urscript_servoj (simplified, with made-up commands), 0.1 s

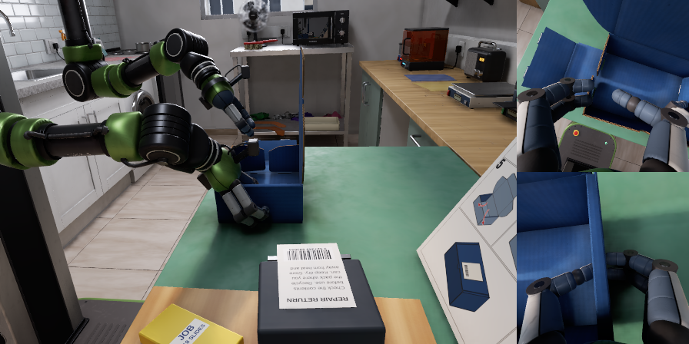R joints -1 -3 95 46 -64 66, 578 -139 16, 61 1 -79, 2 -100 0, 4, tips 0 -10 125, 12 11 129, -12 11 129. L joints -20 -7 116 18 -62 111, 530 70 109, 54 14 -83, 26 -96 1, 24, tips 0 21 129, 12 -19 130, -12 -21 130. Torso joints 650. Base. Camera 656 -733 351, -13 91 -38, 99 12 -5
right: servoj([-0.0222, -0.0494, 1.6646, 0.7974, -1.1114, 1.1501])
right: rq_move(247)
right: set_thumb([0.000, -0.010, 0.125])
right: set_index([0.012, 0.011, 0.129])
right: set_middle([-0.012, 0.011, 0.129])
left: servoj([-0.3549, -0.1143, 2.0267, 0.3185, -1.0772, 1.9431])
left: rq_move(207)
left: set_thumb([0.000, 0.021, 0.129])
left: set_index([0.012, -0.019, 0.130])
left: set_middle([-0.012, -0.021, 0.130])
set_torso([0.650])
set_base([0.000, 0.000, 0.0000])

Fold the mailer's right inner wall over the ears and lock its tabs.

right: servoj([-0.0224, -0.0515, 1.6510, 0.8025, -1.0973, 1.1369])
right: rq_move(255)
right: set_thumb([0.000, -0.002, 0.121])
right: set_index([0.012, 0.002, 0.124])
right: set_middle([-0.012, 0.002, 0.124])
left: servoj([-0.3720, -0.1356, 2.0787, 0.2978, -1.1042, 1.9743])
left: rq_move(206)
left: set_index([0.012, -0.020, 0.130])
left: set_middle([-0.012, -0.020, 0.130])
set_base([0.000, 0.000, 0.0002])
